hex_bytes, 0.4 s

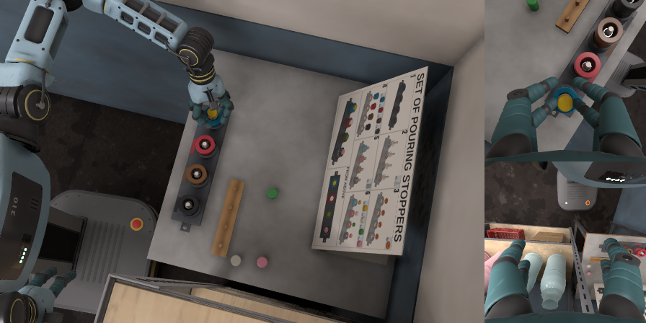R -350 947 -40, 0 100 0, 16 0 99, 112, tips 19 -66 131, 19 66 131, -19 66 131, -19 -66 131. L -80 1201 417, 13 91 -40, -95 0 -31, 21, tips 19 19 131, 19 -18 131, -19 -19 131, -19 19 131. Base. Camera 1295, -1 97 24, 100 1 0

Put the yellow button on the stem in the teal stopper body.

8008008008008008000008008008008008008008008008008008008007E4803837800800800D0F80080080080080080080081080A8007EF80A800800800
